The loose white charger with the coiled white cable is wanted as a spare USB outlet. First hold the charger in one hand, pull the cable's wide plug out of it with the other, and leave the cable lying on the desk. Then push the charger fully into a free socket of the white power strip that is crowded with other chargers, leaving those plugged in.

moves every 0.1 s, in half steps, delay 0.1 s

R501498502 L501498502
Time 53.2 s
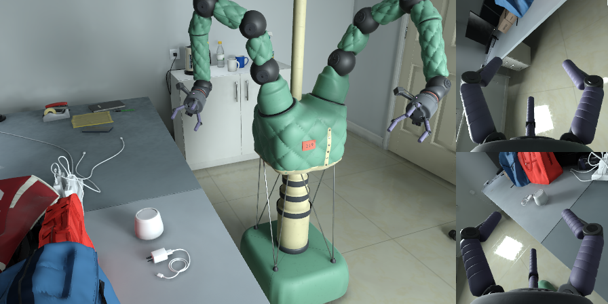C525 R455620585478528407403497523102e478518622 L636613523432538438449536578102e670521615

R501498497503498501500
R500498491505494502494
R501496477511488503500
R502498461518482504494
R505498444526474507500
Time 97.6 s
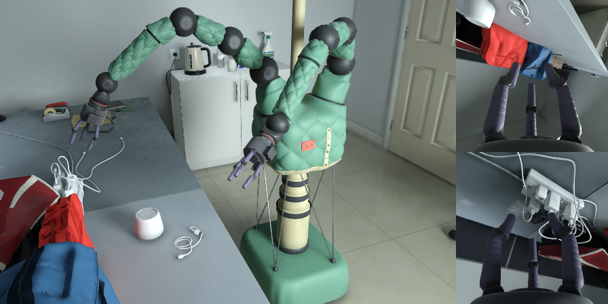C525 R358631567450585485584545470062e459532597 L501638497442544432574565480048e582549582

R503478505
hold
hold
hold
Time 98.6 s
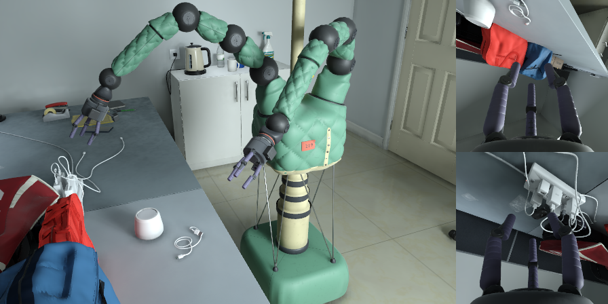C525 R359627567447583484583547470062e462528598 L501638497442545432574565480048e582549582

done
